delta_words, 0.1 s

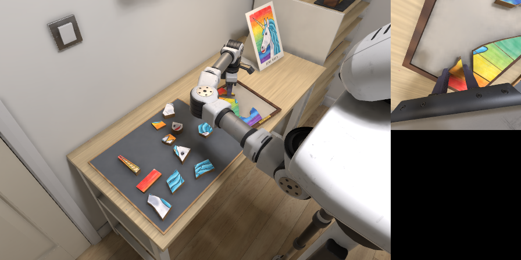R 160 809 978, 0 100 0, -6 0 -100, 34. Base. Camera 842, 0 74 67, 100 0 0

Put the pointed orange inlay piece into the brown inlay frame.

R down 5 close 10 B500500500
